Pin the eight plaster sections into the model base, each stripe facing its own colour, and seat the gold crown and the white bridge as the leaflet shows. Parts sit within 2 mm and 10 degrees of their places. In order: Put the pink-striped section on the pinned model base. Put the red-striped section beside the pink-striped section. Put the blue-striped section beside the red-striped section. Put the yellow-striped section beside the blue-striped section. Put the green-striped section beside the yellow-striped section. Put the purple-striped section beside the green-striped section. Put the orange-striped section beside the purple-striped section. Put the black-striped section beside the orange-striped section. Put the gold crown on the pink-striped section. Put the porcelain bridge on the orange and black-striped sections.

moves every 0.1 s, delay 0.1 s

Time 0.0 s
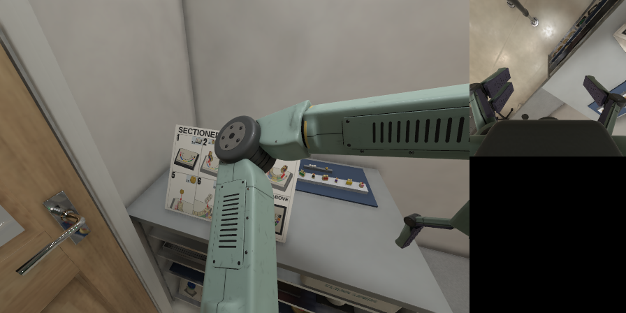C533 R572571278501600500466500594120e504545327

hold
B504499496
B514497487
B528493474
B542490461
B553486451
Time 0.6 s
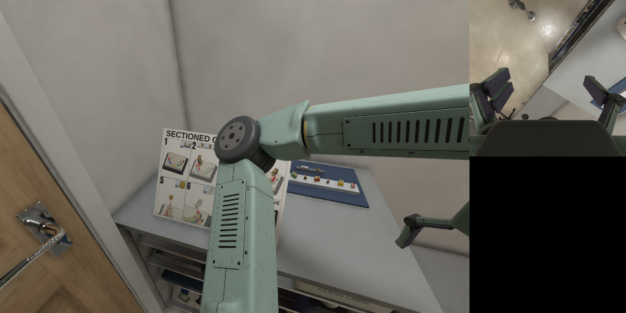C533 R572571278501600500466500594120e502545325

B559484445
B561483442
B561483441
B558484444
B550487453
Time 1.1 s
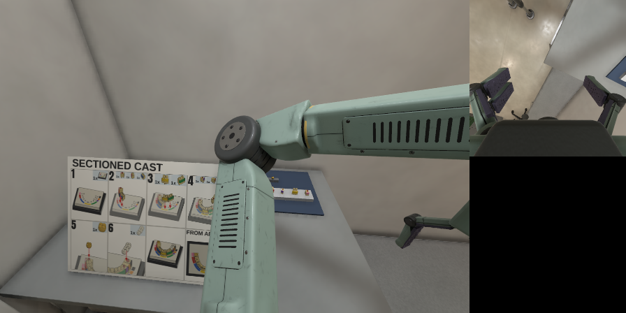C533 R572571278500600500466500594120e501545324

B539490463
B525494475
B512497488
hold
hold
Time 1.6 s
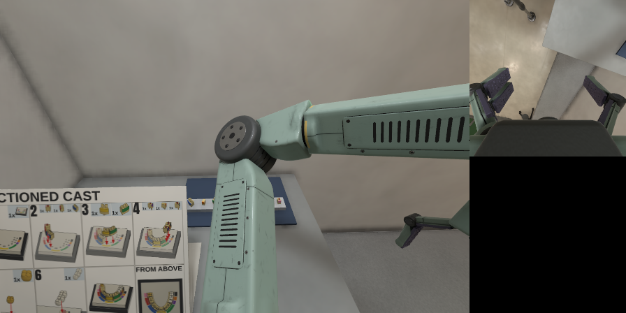C533 R572571278500600500466500594120e504545326

hold
hold
hold
hold
R515502504499498495460
R532504508498496489460
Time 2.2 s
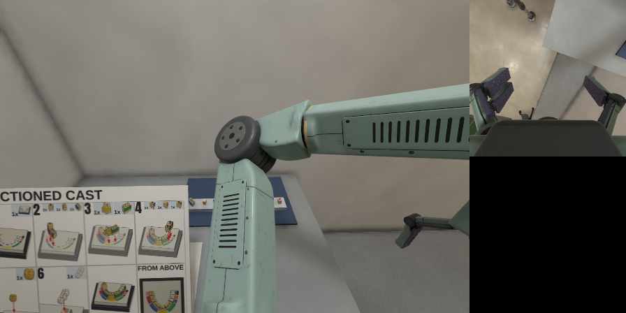C533 R573571278501600500466501594120e505545327

R550505513497494483460
R563504516495492477460
R569500519494491474460e510523508
R571495521493490473460e511525508
R571489522493490472460e512526507
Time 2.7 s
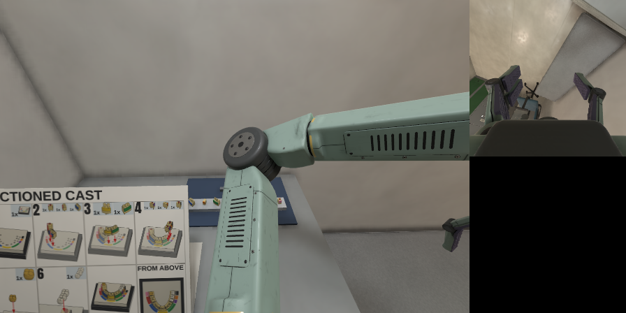C533 R601573286535594494458521588088e508552329

R570485523492490472460
R567480525491491472460
R565476527490491472460
R561472530490491471467
R558468531489491471500
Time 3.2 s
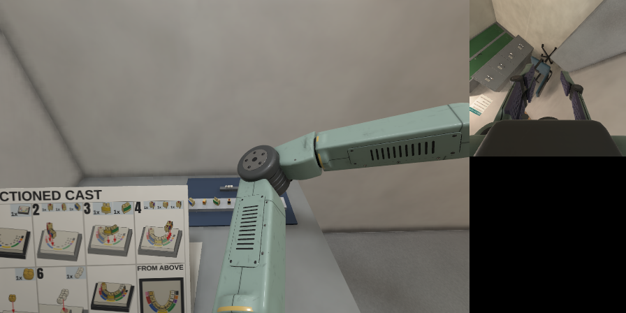C533 R636563298574567490461554575042e515564332

R554464535488490471500
R551461538487490470500
R545460541486491470500e524534497
R542458546485491470500e527534495
R537459550484491470500e527531492
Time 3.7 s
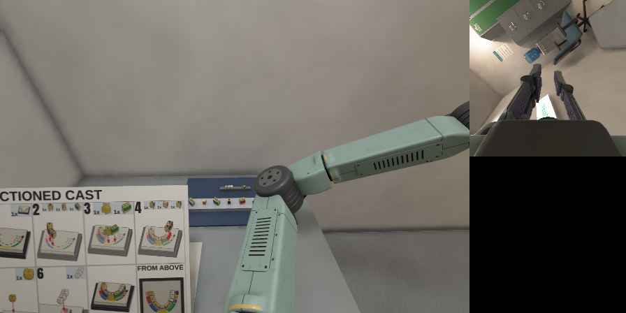C533 R662544317597522493485583554023e525578332

R531460553483491471500
R526463557481491471500
R523465561479491472500
R520472565477491473500
R516477568475491474500
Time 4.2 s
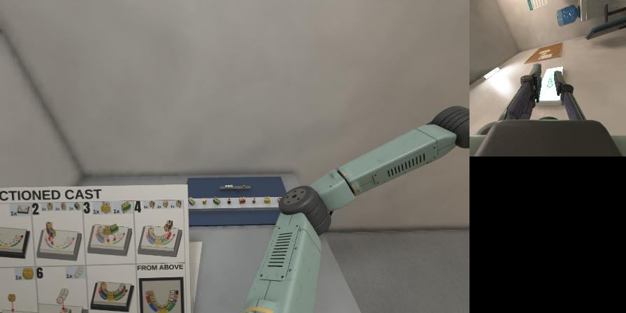C533 R676525345596475509523594524023e541589326

R512485567473491476500
R509489566472491476500
R504494560472490478500
R499495555472490478500
R494500545473491478500
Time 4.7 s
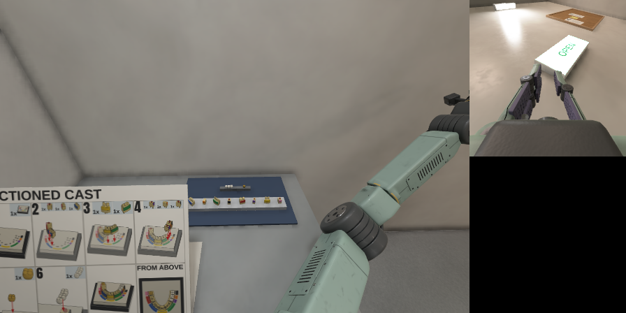C533 R680517376577451540558581488023e562588312

R487498539474490476500
R480498529475490476500
R472497522476490475500
R463500516475489474500
R456505512475488474500
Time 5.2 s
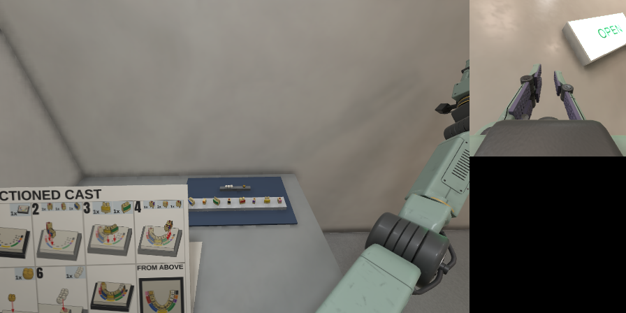C533 R670516393547449572587541472023e574580297

R451513507475487475500
R446521505475486477500
R441529501473485478500
R439536498473484480500
R439541493473483482500
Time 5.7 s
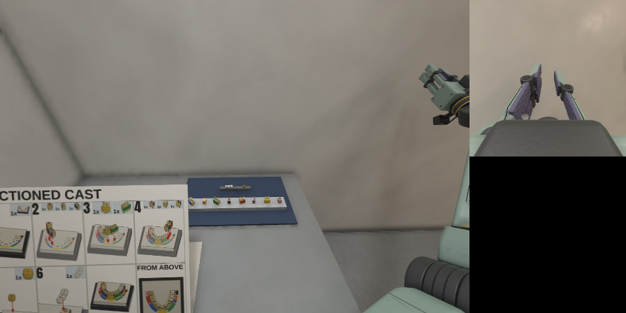C533 R643525396512475596599492486023e584586280

R440543489474482484500e509500474
R441543484475481485500e507497475
R442542481477480486500e505494479
R443542477477480487500e504495482
R443543473478479488500e504494484
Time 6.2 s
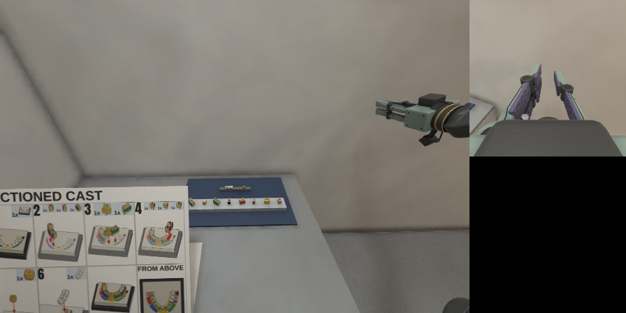C533 R614548389481518597592469524023e589588266

R445540469479479489500
R444539464478478489500
R446537461478478490500
R448536459479477490500e501493491
R448535458479477490500e501490494
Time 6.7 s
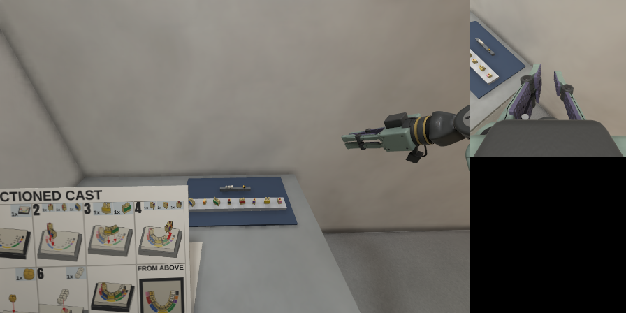C533 R586567372457554572570470564023e590586258

R447532456479476490500e501484494
R447531456479475490500e500482498
R448531458479475488500e499482504
R449533466479475484500e497482517
R450533478480475480500e494475526
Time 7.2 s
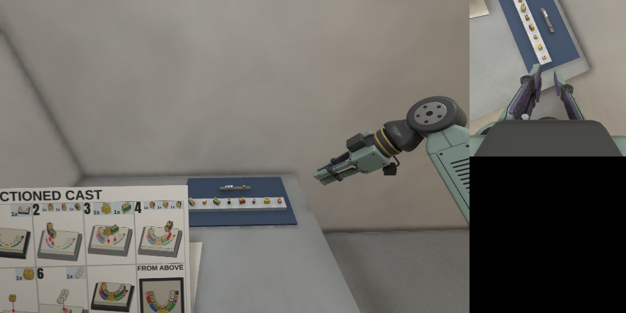C533 R560583352450581529534488593023e590580255

R454534500485477476500e488461538
R462535520490479472500e481452545
R472528534496483472500e476457550
R482520537500488476500e475472547
R489512531502492483500e480484535
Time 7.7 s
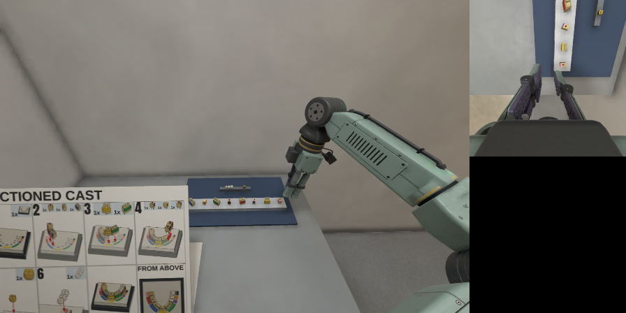C533 R541599358486599499497501600023e584562275

R493507521502495489500
R497502510
R499501504501500498500
hold
R500500500
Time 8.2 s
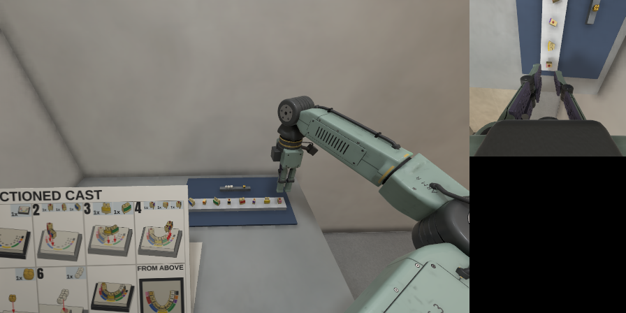C533 R538602365500600500491500600023e577557286

hold
R501505501
R502513503
R501523503
R501529502500499500500e504513500
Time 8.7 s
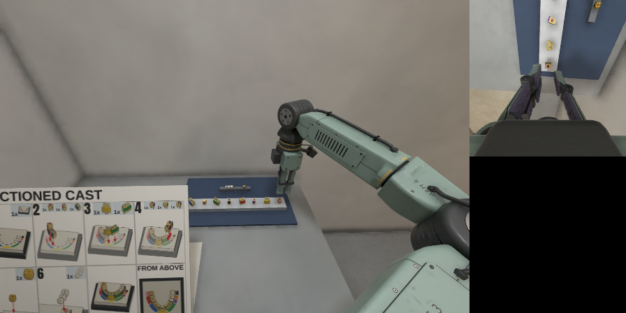C533 R539605366500600500491500600023e578559286

R500531500e504512499
R500527500
R500520500
R500514500
R500507500
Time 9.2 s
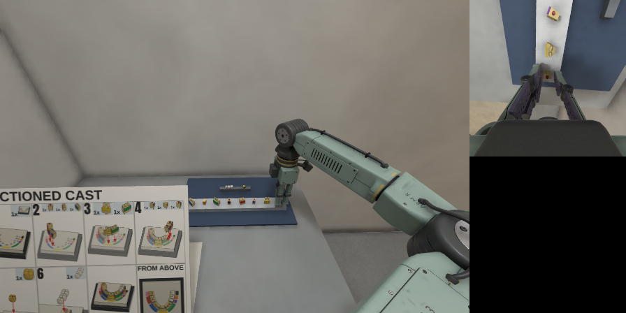C533 R539618366500600500490500600023e579565286

R500502500
hold
R500499500500500500484
hold
R500500500
hold
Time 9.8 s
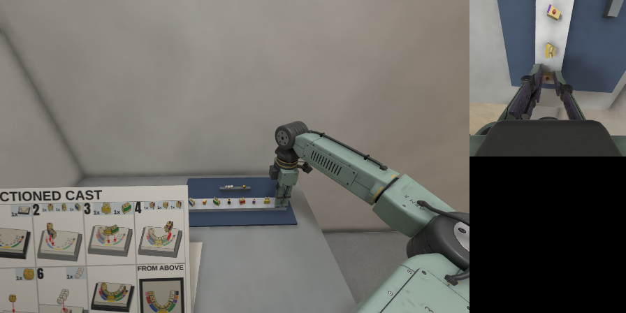C533 R539619366500600500490500600020e580566286

hold
hold
hold
hold
hold
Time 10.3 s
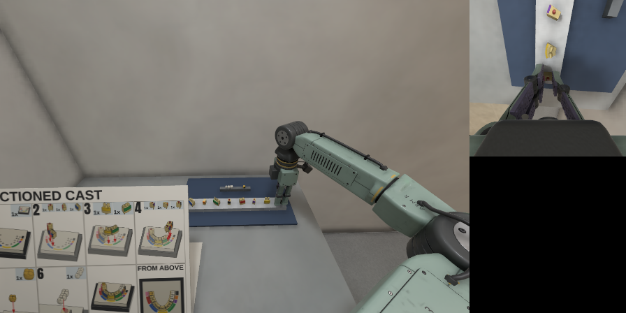C533 R539619366500600500490500600014e580566286

hold
R500493500
R499485500500502500500
R494475500500507500500e496486501
R486470499500512500500e493480503
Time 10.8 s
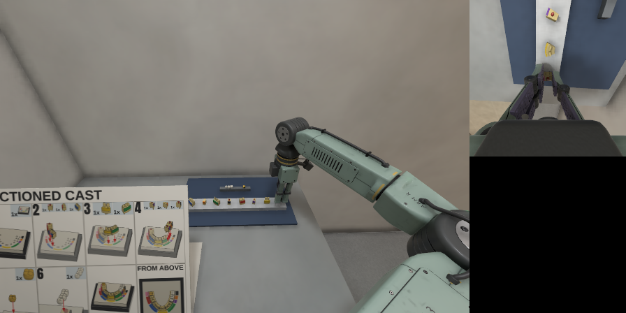C533 R538615366500600500492500600014e579565286

R470473498500515500500e488480511
R455483497499516500500e485483516
R445493497499516500500e483487520
R444498497500516500500e481488521
R443499496500516501500e480490522
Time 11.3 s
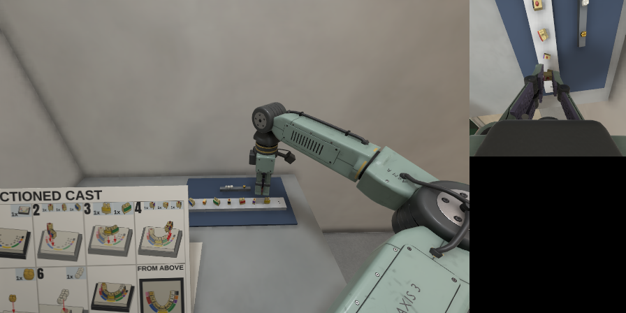C533 R519606365500600500519500598014e573556292

R445500496500515501500e478490522
R443500496500516501500e475490524
R445500496500516500500e474499527
R443499496500516501500e473506530
R443500497500516501500
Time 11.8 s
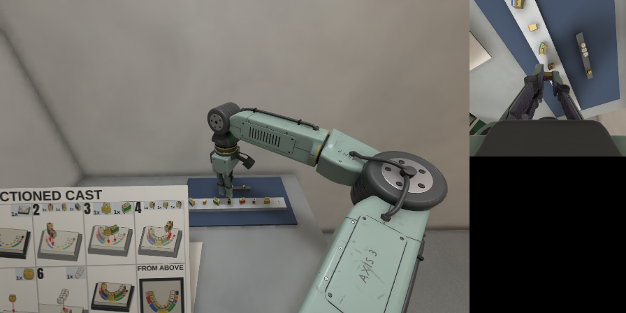C533 R490606363500600500546500589014e561551304

R445500497500515500500
R445500496500515500500
R444500496500516501500e462504525
R444500497500516501500e460506524
R443500497500516500500e457502521
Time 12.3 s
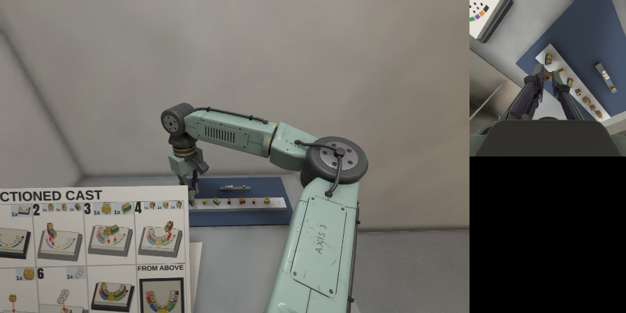C533 R461606362500600499569501573014e543552319

R445499497501515500500e456495516
R444499496501516500500e454494513
R445500496501516501500e453496511
R444501496500516501500e452498509
R446502497500516501500e452499507
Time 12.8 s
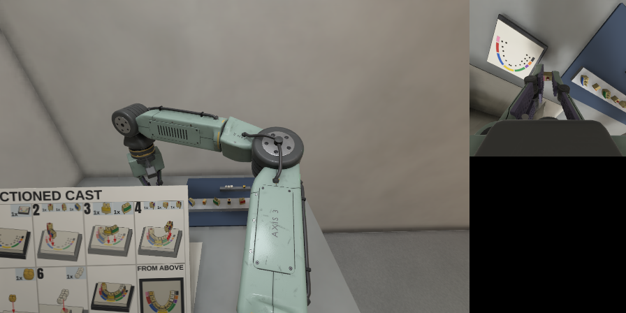C533 R433606360500600500586500551014e519551327

R452504497501516500500
R460507497501515500500
R469511498501515501500
R477513499500516501500
R488512500500516501500
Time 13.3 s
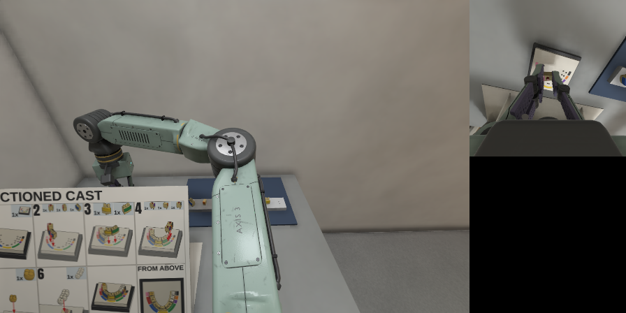C533 R411610359500600500597500526014e498553330

R494511500500515500500e496500499
R499506500500509500500
hold
hold
R500500500
R500502500
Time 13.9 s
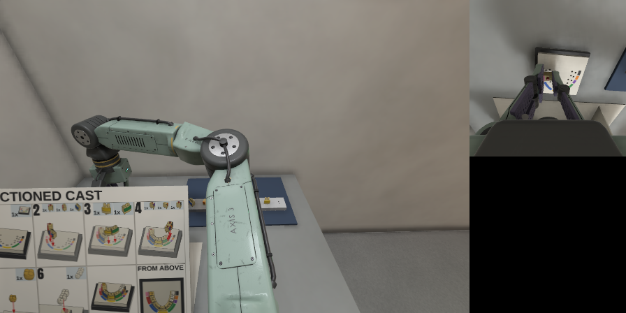C533 R409613359500600500600500509014e495553330

R500503500
R500504500
R500504500
R500504500
R500504500
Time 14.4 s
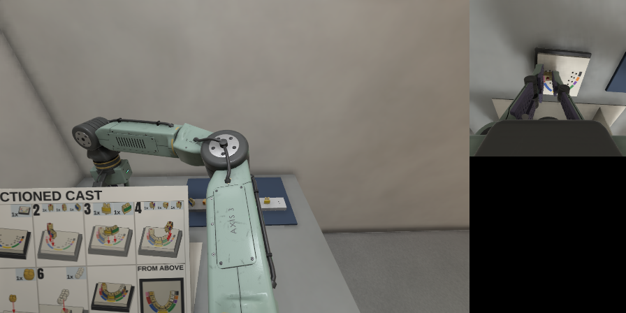C533 R409614359500600500600500509014e495554330

R500505500
R500506500
R500505500
R500505500
R500504500
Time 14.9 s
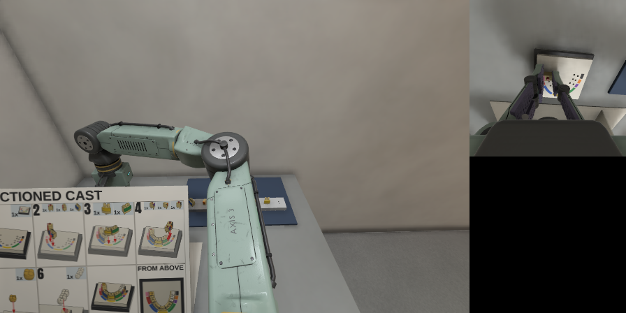C533 R409617359500600500600500509014e495556331

R500503500
R500501500501500500500
hold
hold
R500501500500500500510
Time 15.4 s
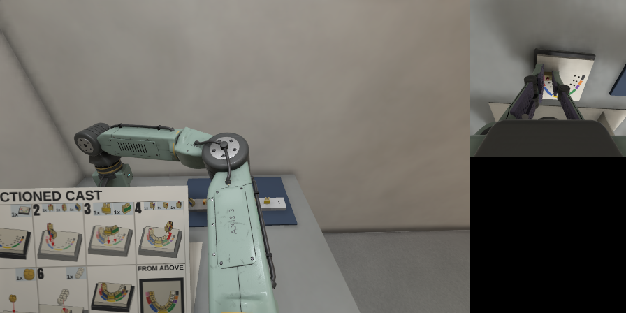C533 R409618359500600501600500509014e495556331

R500501500500500500509
hold
hold
R500499500
R500492500500499500500
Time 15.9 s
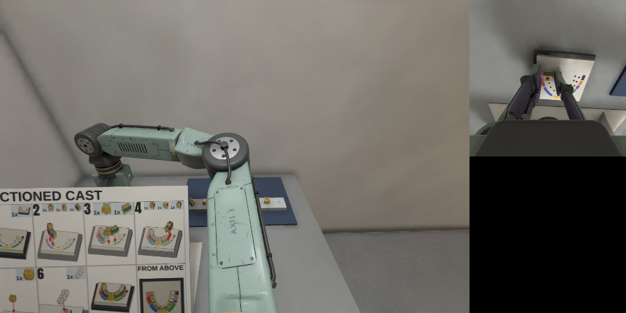C533 R409618359500600500600500509023e495556331

R502485500500497500500
R509479501500491500500
R519478502500484500500e517490497
R533485503500480500500e530491497
R544492503500479500500e541495497
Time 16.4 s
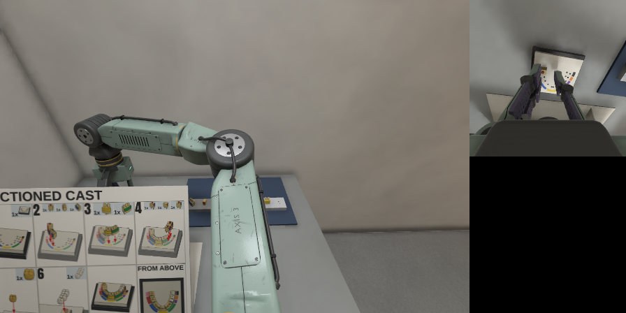C533 R413611359500600501598500521023e499553330

R550497504499479500500e547499496
R550499504499479500500
R550501504500480500500
R552501505500479499500e544505491
R550500504499480499500e541505489
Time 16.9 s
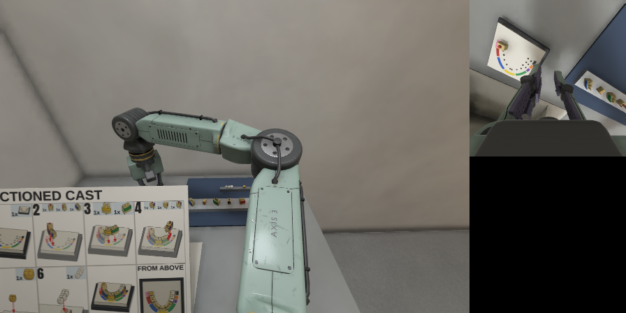C533 R437609361499600501583500555023e522553327

R551500504499479499500e541506487
R550500504500479500500e540507485
R551500505500479499500e539507483
R550500504500480499500e536508483
R551501504500480499500e535508481
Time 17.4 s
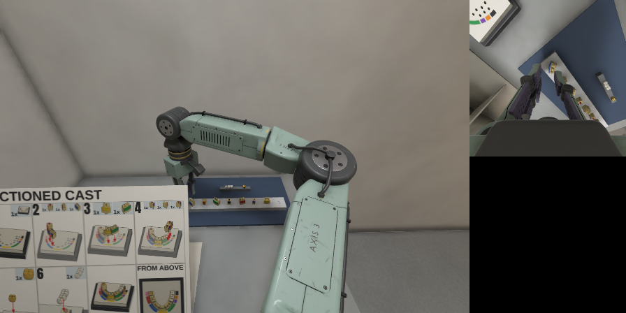C533 R463608363499600501558500581023e543556320

R550501504500479500500e533508480
R550501504499479499500e530511481
R548500504500479499500e527509481
R544501504500479500500e525510481
R539501503500479500500e520507483
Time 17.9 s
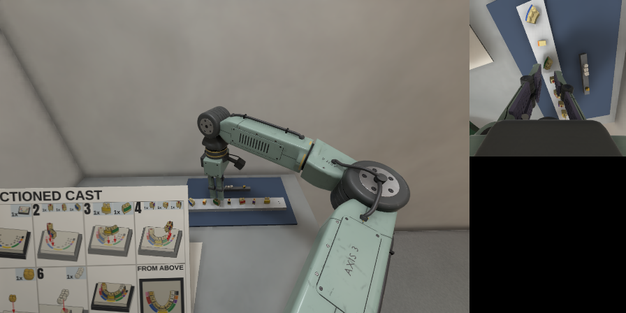C533 R488609365500600500525500597023e559561310

R533503503500480499500
R526506503500480499500
R520508502500479499500
R512508501500479500500
R506507500500481500500
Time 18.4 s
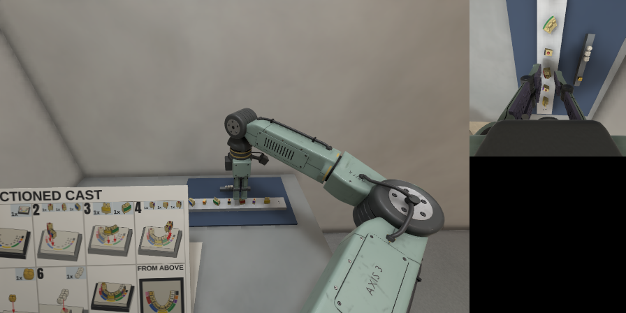C533 R504611366500600500488500599023e568566303

R502504500500488500500
hold
hold
hold
hold
R500507500e500499500
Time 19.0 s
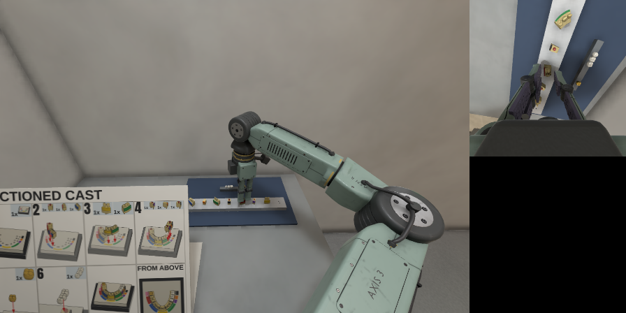C533 R506613366499600500470500595023e569569303

R500513500
R500516500
R500514499
R500509500
R500505500
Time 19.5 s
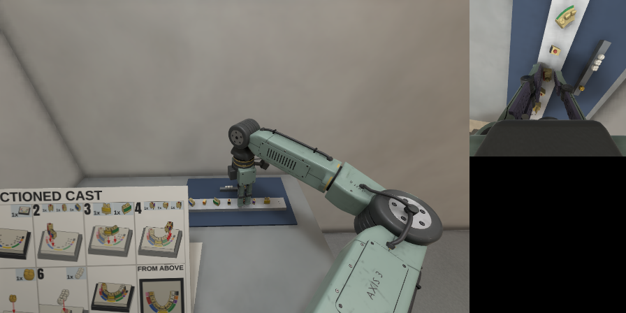C533 R506618366500600500470500596023e569571303

hold
hold
R500500500500500500484
hold
hold
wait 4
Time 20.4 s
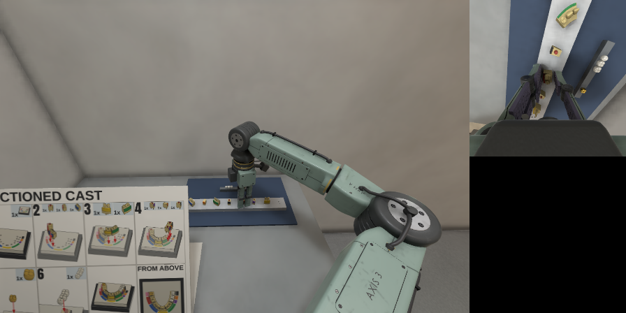C533 R506620366500600500470500596022e569572303

hold
hold
hold
hold
hold
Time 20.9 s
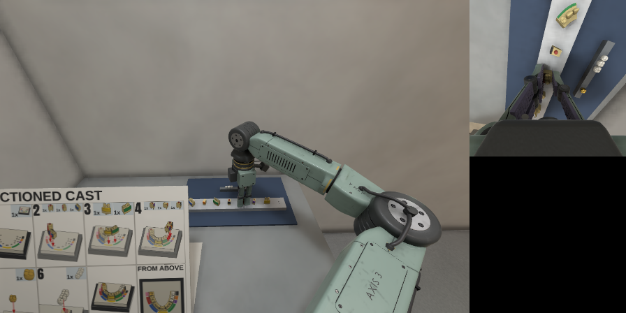C533 R506620366500600500470500596015e569572303

R500492500
R499483500500502500500
R494473499500509500500
R486470498500516499500e489478506
R469474496500519499500e482476512
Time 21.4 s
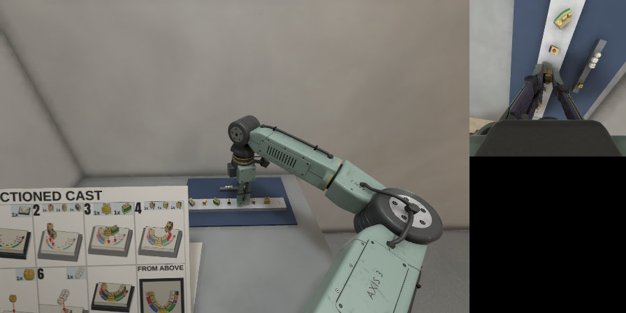C533 R505614366499600500475500597014e569569303

R455483494500520500500e476480518
R447493493500520500500e472486522
R445498493500520501500e470490523
R444500493500520501500e467490523
R444500493500520501500e464490522
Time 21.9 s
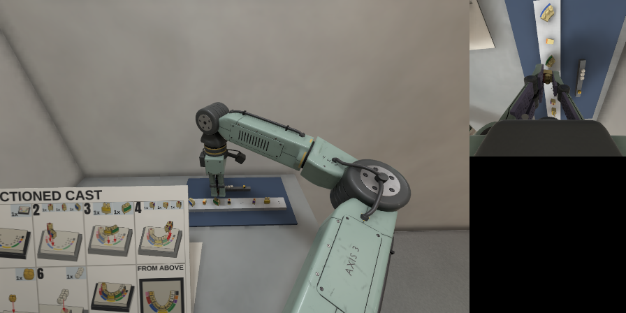C533 R483606363501600500510499599014e556559312

R444500493500520500500e461489521
R444500493500520500500e460490519
R444500493500520501500e458491518
R445500493500520501500e458492515
R444500493500520501500e455493514
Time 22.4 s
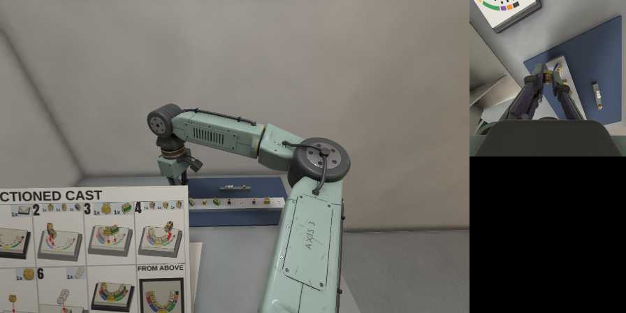C533 R454606360501600500544500590014e536554323

R444500493500520501500e454494511
R446500493501520501500e454495509
R448500493501521500500e454496506
R453500494501521500500e457501506
R460501495500520501500e464509506
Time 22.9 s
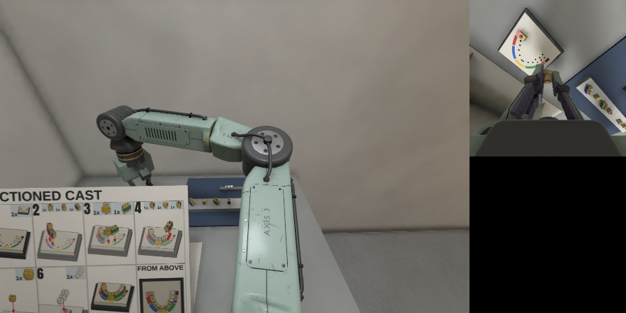C533 R426606356500600500573500568014e512551329

R468503496500520501500e471511505
R475505497500520500500e478507502
R483506498501520500500e485501500
R490506499501519500500e492499499
R496504500500512501500
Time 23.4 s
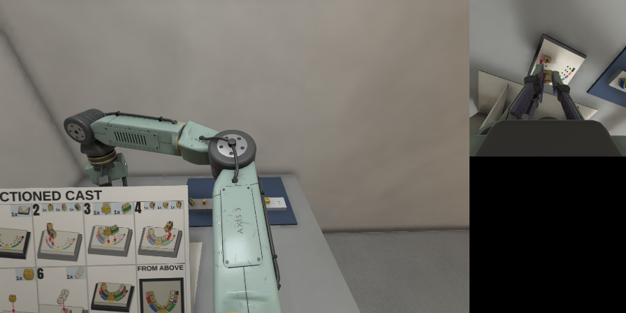C533 R411608354501600500592500538014e497554330

hold
R500500500
hold
hold
hold
R500503500
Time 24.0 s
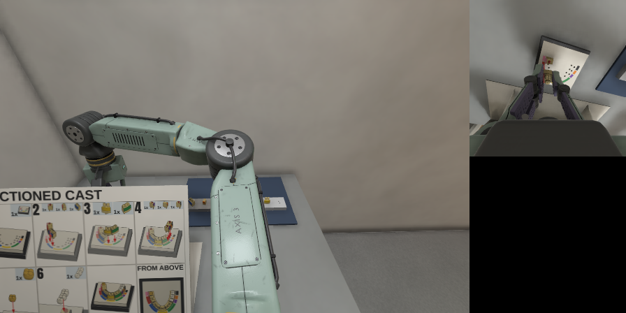C533 R410608354500600500596500528014e497554330

R501506501
R501510501
R500512501
R500512501
R500510501
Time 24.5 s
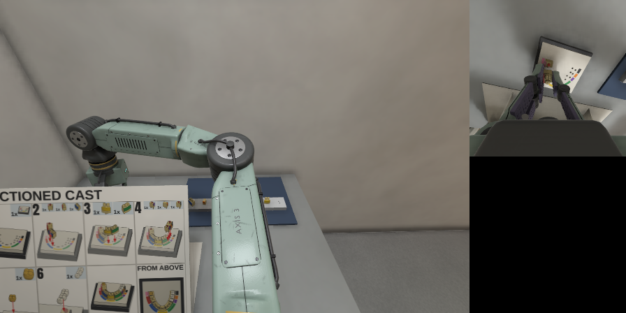C533 R410612355500600500596500528014e497556331

R501507500
R500506500
R500505500
R500505500
R500505500
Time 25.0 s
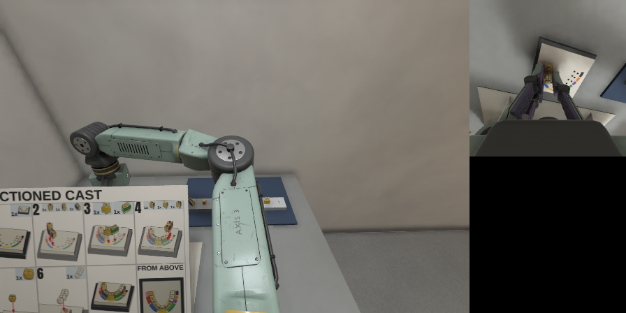C533 R410616355500600500596500528014e497558332

R500505500
R500504500
R500503500
hold
hold
R500501500500500500510
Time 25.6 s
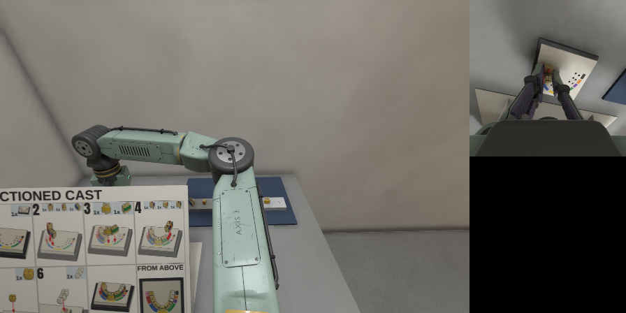C533 R410618355500600500596500528014e497559332

R500501500500500500509
hold
hold
R500496500e499495499
R500489500500499500500e499492498
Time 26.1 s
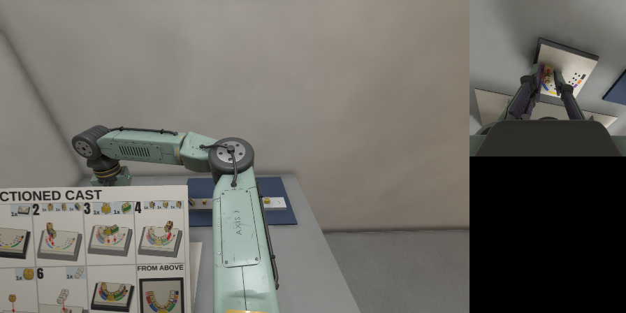C533 R410618355500600500596500528023e498559332

R505482501500497500500e504489497
R515477503500494500500
R529479506500493500500
R543487508500492500500
R552495510500491500500e547498495
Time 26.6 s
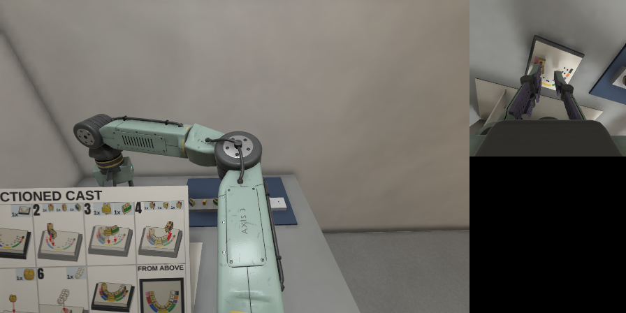C533 R416610356500600500594500535023e503555331

R555499511500491500500e548499493
R555500511500491499500e546501491
R555500511500491499500e544503490
R549501509499491499500e539504489
R544502509499492499500e533504489
